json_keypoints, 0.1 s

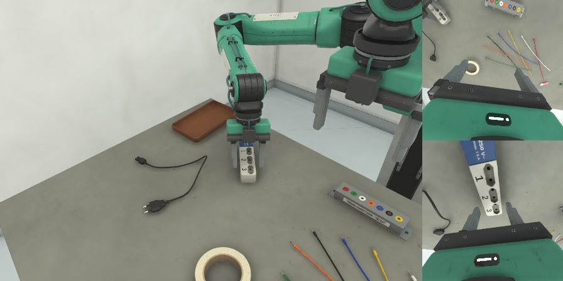R 503 -312 45, 20 17 -96, -67 74 -1, 60. L 588 -41 319, 0 0 -100, 0 100 0, 110. Camera 986 63 599, -54 -58 -61, -70 71 -6
{"right": {"points": [478.7, -333.0, 160.6, 529.5, -342.0, 45.2, 475.9, -282.3, 44.7]}, "left": {"points": [587.9, -40.8, 438.8, 587.6, 24.4, 318.9, 587.7, -105.6, 318.7]}}

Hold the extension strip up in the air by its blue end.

{"right": {"points": [482.6, -329.7, 141.5, 533.6, -338.8, 26.0, 480.0, -279.1, 25.5]}, "left": {"points": [587.8, -40.4, 438.7, 587.7, 24.7, 318.8, 587.8, -105.3, 318.7]}}
